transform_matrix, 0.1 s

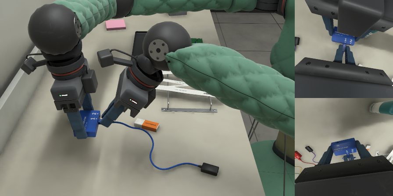R 908 -169 108, -10 10 -99, -71 -70 0, 69. L 870 -140 111, 41 -41 -82, -71 -71 0, 10. Camera 1176 315 560, -55 -59 -59, -73 68 0
right matrix: 0.695 -0.713 -0.095 0.908 -0.706 -0.701 0.099 -0.169 -0.138 -0.002 -0.990 0.108; gripper: 0.069
left matrix: 0.575 -0.709 0.409 0.870 -0.581 -0.705 -0.406 -0.140 0.576 -0.005 -0.817 0.111; gripper: 0.010

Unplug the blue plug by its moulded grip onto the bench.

right matrix: 0.695 -0.713 -0.096 0.908 -0.706 -0.701 0.099 -0.169 -0.138 -0.001 -0.990 0.108; gripper: 0.059
left matrix: 0.574 -0.709 0.410 0.866 -0.581 -0.705 -0.406 -0.135 0.577 -0.005 -0.816 0.111; gripper: 0.000
